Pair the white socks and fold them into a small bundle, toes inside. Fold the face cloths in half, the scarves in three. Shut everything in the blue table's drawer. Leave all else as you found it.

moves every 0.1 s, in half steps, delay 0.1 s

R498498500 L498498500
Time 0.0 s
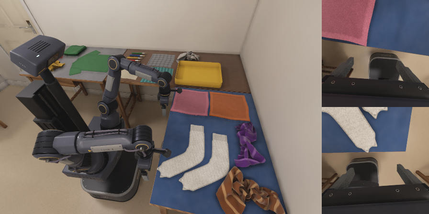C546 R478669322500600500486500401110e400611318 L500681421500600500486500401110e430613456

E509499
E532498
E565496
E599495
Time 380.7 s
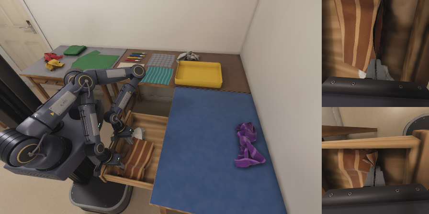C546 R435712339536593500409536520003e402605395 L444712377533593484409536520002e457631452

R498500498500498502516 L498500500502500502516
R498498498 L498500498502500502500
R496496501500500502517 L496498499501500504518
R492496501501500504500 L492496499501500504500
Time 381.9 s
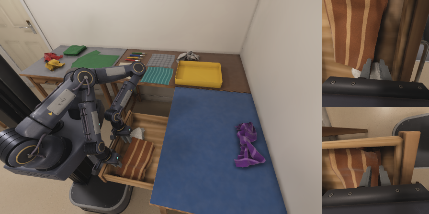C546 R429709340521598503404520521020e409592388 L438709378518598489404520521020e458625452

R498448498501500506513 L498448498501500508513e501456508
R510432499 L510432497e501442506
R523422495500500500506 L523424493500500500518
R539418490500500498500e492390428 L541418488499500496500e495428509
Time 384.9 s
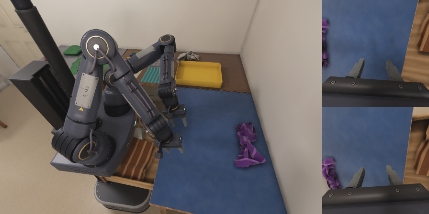C546 R514666337533594501407532519055e458548362 L523666375529595486407531520055e511591459

B518504500
hold
hold
hold
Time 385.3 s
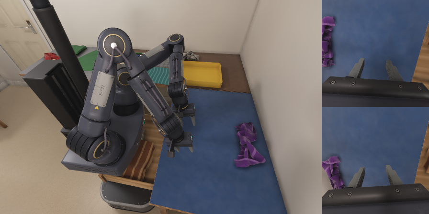C546 R521666338533594501407532519055e462547362 L529666376529595486407532520055e515591459

hold
hold
hold
hold
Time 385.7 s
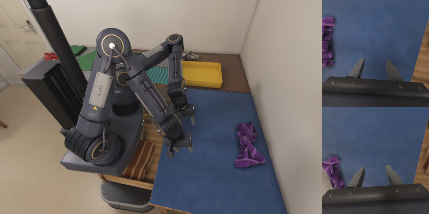C546 R521666338533594501407532519055e462548362 L529666375529595486407532520055e515592459

R499496494498496498500 L502498498498496500500
R503494490496492499500 L508498497496490503500
R506494483495486497500 L516496496493484505500
R507492477493482495500 L521496493489482508500
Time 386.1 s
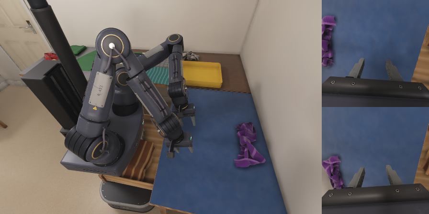C546 R521666336533594501407533515055e463547360 L531666375529595485406531515055e515592460

R510490470489478494500 L525496490487476508500
R514488468487474494500 L531494490485470508497
R516490467487472494500 L535494489483468510500e503522504
R518490467489472494500 L534496487483470510500e503526508
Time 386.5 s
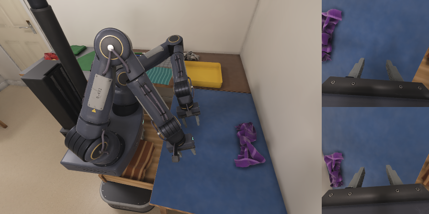C546 R524664331537593500407537496055e465544352 L537665373526595481403525495055e515595461

R519492467487470492500e516492457 L534496485483470510500e504524501
R520492469487470492500e516494459 L536496485485468510500e506520497
R520494471487472494500 L534496485485468510500
R522496471487472494500 L536498485483468509500
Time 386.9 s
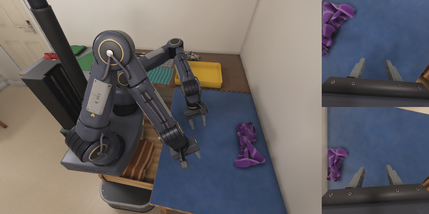C546 R529662324542591500412541474055e468542344 L545665371523594476406515470052e517599461

R522498473487470494500 L536498483483470509500
R523496475487470492500 L536498483483468510497
R523496477489472492500 L536496483485470510500
R523496477489470492500 L538496482485470508500e508522489
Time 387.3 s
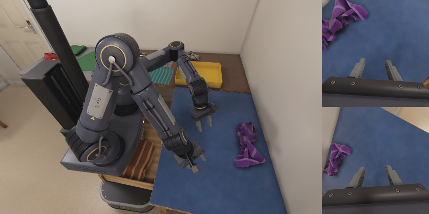C546 R534662319546589501422541452055e472543339 L553665367522593470415503448052e518602459

R525498476487470494500 L538498482485470508500e508524489
R525500478485470492497 L538500482483468510500e508524489
R527500480485468492500 L538502480483470510500e508520487
R527502480485466492496 L539504478485470508496e511522480
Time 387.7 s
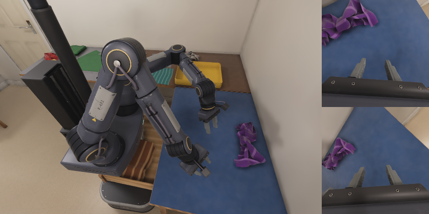C546 R539662314551586503437539433055e476546339 L561665363523591464428490431049e519607457

R529506478487466492500 L539508476485470508500
R531508479487468492500 L539510476485472508500
R534510481485468492500 L539516476485472508500
R534510481485468492497 L541516474485470508497
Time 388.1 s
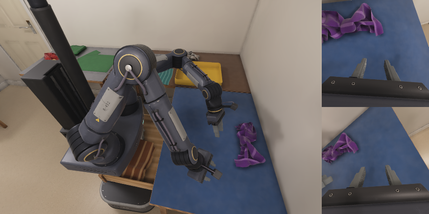C546 R546663310554584507457534416051e483551338 L570667359525588459445478419045e522612452

R534512481487468492500 L540518472485470510500
R536514483487466492500e525520490 L540518472485470510500e510532468
R538516484485466492500e536540495 L542520472485470508500
R536516485485468492497e538542497 L540522472485472508497
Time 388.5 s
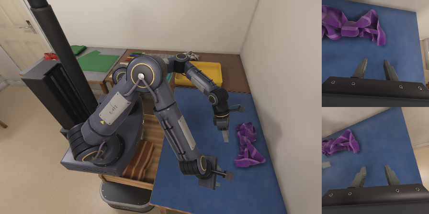C546 R554666306556582512481527406048e490558336 L579671353527585456466466412042e524617446

R533514487489472492500e533534493 L537520475487476506500
R527512490491476493500 L529518478489480506500
R519510493493482495500 L522512483491484505500
R514504496493488497500 L515506490494488503500
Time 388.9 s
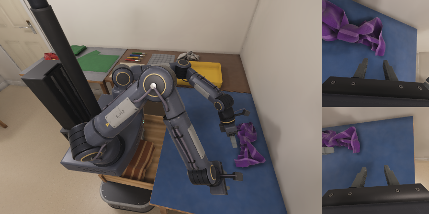C546 R561670304558580516501519402045e496564335 L586676348530583453483456412039e525621440

R508502497 L507502495
L502500498
hold
hold
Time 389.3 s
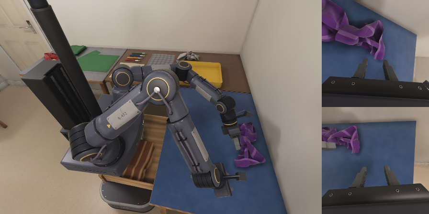C546 R563670303558580516505517402045e496565334 L588676347532582453487455412039e525622439

L498500498
L499500494501500496500
L498504488503502493500
L500504486505504491500
L501508482506504489500
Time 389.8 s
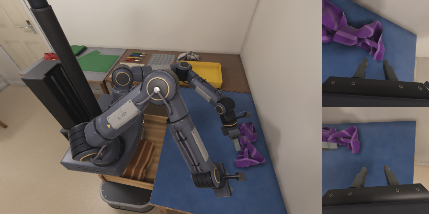C546 R563670303558580516505517402045e496565334 L588677345534582454484456411039e526621437

L503510479508504487497
L503514479510504486500
L503514479510504486500
L506514483510504484500e501508478
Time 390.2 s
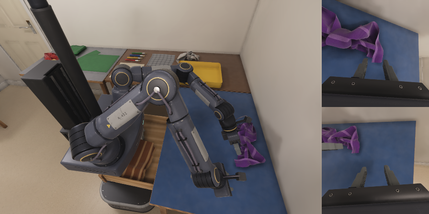C546 R563670303558580516505517402045e496565334 L589680341540582458478464409036e527621432

L506514483510504484500
L508516485510504484500
L508516485510504484500
L510518488508502489500
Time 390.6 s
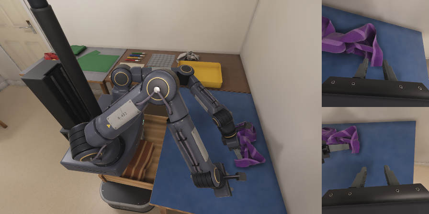C546 R563670303558580516505517402045e496565334 L591683337547580462472473408036e527622427

L511518490507498495500
L511520490508494499500
L511520492508494499500
L509518495506496499500
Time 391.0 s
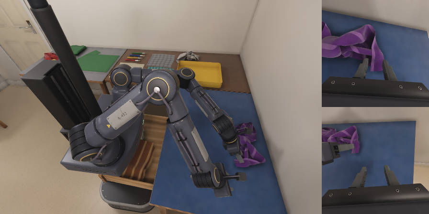C546 R563670303558580516505517402045e496565334 L594688335551580468473480406036e527623420

L510512497504496499500
L506508499504496499500
L504506499
hold
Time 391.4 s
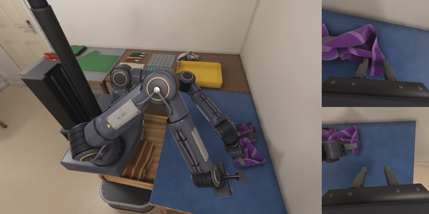C546 R563670303558580516505517402045e496565334 L596691334552581472475483405036e527624416

L500500502
hold
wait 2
L498500500492508501500
L500500500484514502500
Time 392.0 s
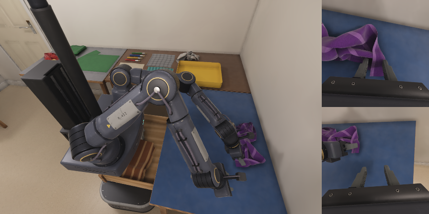C546 R563670303558580516505517402045e496565334 L596691334552581471475483405036e527624417

L502498502476518503500
L500496498474518504500
L497496496474518504500
L495496491476516503500
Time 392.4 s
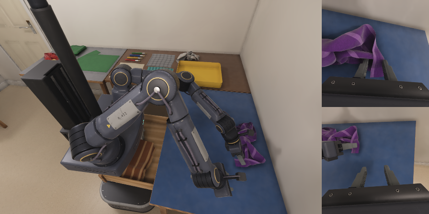C546 R563670303558580516505517402045e496565334 L597691334545576453464467413036e526630425

L494496487480514503500
L494498485484510502500
hold
L495500495496502501500
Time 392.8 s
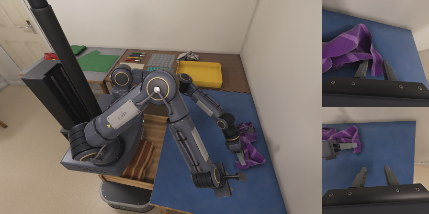C546 R563670303558580516505517402045e496565334 L596690332539569440457456421036e525635427

hold
hold
L496504499512492500500e505488481
L497506496526484498500
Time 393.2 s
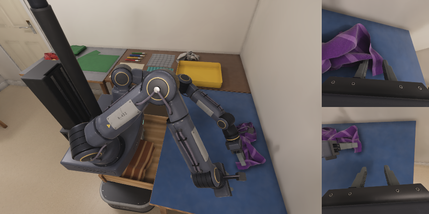C546 R563670303558580516505517402045e496565334 L596690332539569439457455421035e525634426

L497508496532480495500
L499506496530480496500
L500504498530478496500
L500504500530478496497
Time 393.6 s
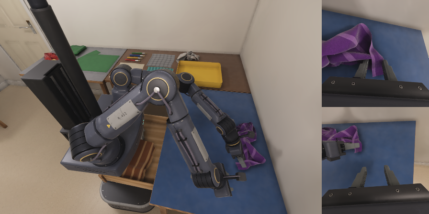C546 R563670303558580516505517402045e496565334 L597692331548578461468474409036e527626416

L500502500528480496500
L500500500526482496490
L500500502518488497500
L499498504508494499495
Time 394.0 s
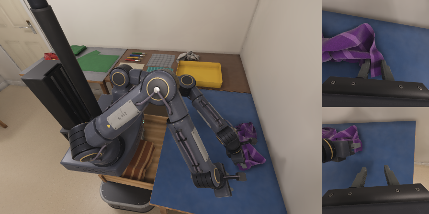C546 R563670303558580516505517402045e496565334 L597693330554582483480493402026e525622404

L499498508
L499496508500500500494
L501498508
L499498506498502498494
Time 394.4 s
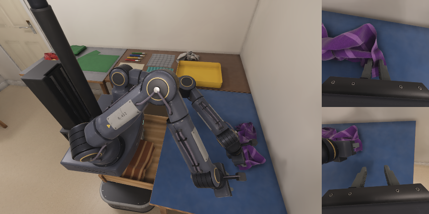C546 R563670303558580516505517402045e496565334 L597693332554583486482495402015e525622404

L499498508496504499500e503510520
L499498508494504501495
L499500508494504501500
L499498506494504501500
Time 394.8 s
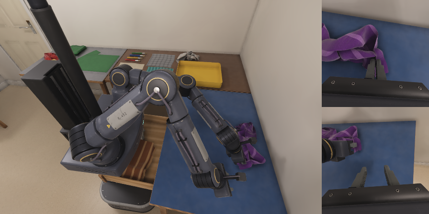C546 R563670303558580516505517402045e496565334 L598693333554582482480492402002e526623408

L499498508492504501500
L499498506492504501500
L499500506
hold
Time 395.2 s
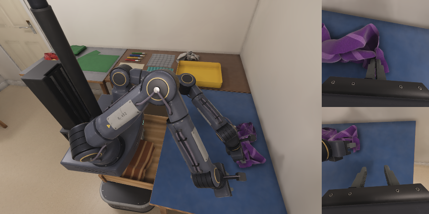C546 R563670303558580516505517402045e496565334 L598693334553582477477487403002e526624412

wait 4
L498498502
hold
hold
hold
L498492500
L498484502
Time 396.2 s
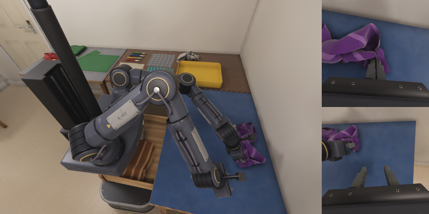C546 R563670303558580516505517402045e496565334 L598693335553582477477487403002e527623413

L496476503
L497470505
L495464505
L495456507500502500500
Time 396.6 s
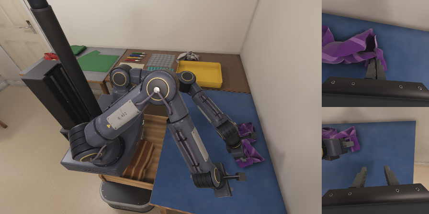C546 R563670303558580516505517402045e496565334 L598688335553582477477487404002e527620414

L493448509502506500500
L494444515506510499500e501472522
L493442521508512497500e504476526
L491444523508512497500
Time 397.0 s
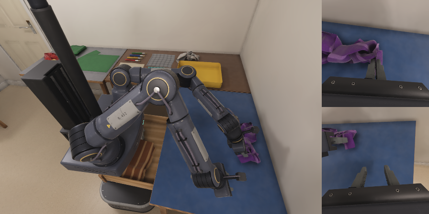C546 R563670303558580516505517402045e496564334 L597677338552582476472490404002e528613419

L492444527508512497500
L492444529508512499500
L490448530506512499500
L490448530508512499500
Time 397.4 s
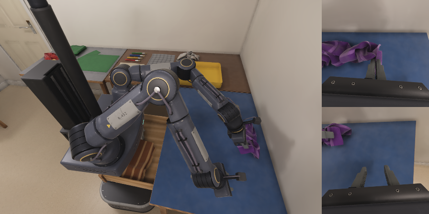C546 R563670303558580516505517402045e496564334 L595666343551582476464496407002e527606426

L490448530508512497500
L490446526508512497500e494472525
L487446524508514497500e494478525
L487444522510516499500e493474519
